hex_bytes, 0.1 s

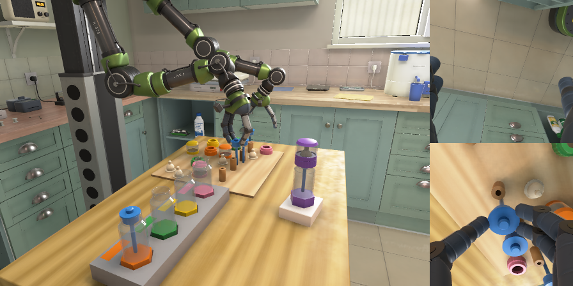R 64 293 864, 0 100 0, -64 0 77, 28, tips 0 -22 145, 12 23 147, -12 23 147. L 203 367 1300, 0 100 0, -96 0 26, 126, tips 0 75 145, 12 -74 147, -12 -74 147. Base. Camera 1262, -1 33 94, 100 2 0

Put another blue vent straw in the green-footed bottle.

8367EB7387FC80081EE54800800800800800800800800800800800800800800800000800800800800800800800800800800800800
